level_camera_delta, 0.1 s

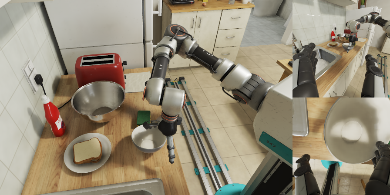R 54 673 492, -13 99 -3, -32 -1 95, 126, tips 0 -90 136, 23 89 137, 0 91 136, -23 89 137. L 266 482 137, -71 7 71, 71 10 70, 126, tips 0 76 145, 23 -74 147, 0 -74 147, -23 -74 147. Base. Camera 737, -1 65 76, 100 2 0

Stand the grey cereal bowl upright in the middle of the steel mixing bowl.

R499483500498499499500t500498498i500503498m500498500r500502498 L500500500 B500500500
